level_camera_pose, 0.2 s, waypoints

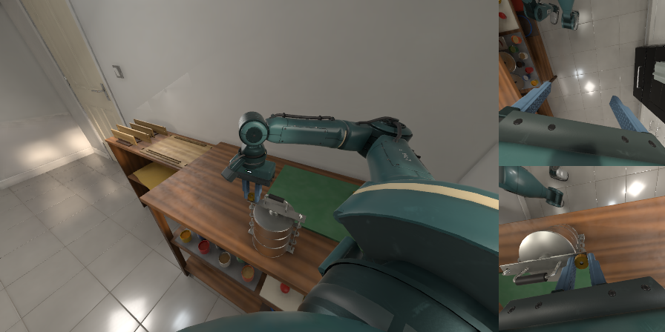R 8 357 345, 0 100 0, -91 1 41, 23. L -464 206 5, 0 100 0, -79 0 -62, 110. Base. Head -38 36. Camera 540, 0 59 81, 100 0 0
R502589336500600500409501541023 L384551251500600500421500438110 B500500500 E500500

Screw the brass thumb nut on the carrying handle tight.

R502589336500600500406501535000 L384552251
